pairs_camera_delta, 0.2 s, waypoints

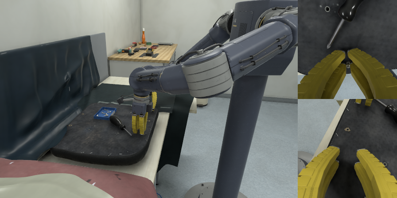R -8 57 1061, 1 89 -46, -100 -2 -5, 31. L -41 143 881, -6 91 40, 22 -38 90, 3. Camera 563, 1 -92 -39

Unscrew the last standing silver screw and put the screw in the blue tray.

R: position x=+0 y=+5 z=+2 rotation rx=+0.1 ry=+0.3 rz=-0.5 grip=-1 | L: position x=+2 y=+8 z=-5 rotation rx=+0.3 ry=-27.6 rz=-11.7 grip=-3
